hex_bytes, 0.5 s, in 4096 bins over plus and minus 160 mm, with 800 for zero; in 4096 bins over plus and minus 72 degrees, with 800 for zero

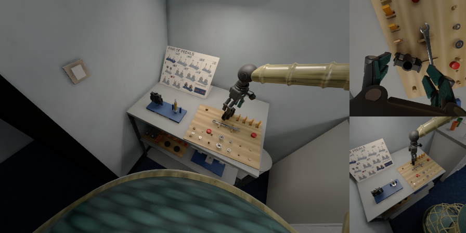R 351 573 557, 1 100 -1, -86 0 -52, 86. Camera 683, 0 76 65, 100 0 0

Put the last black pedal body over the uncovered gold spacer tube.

80D7FD8F58008008003A6
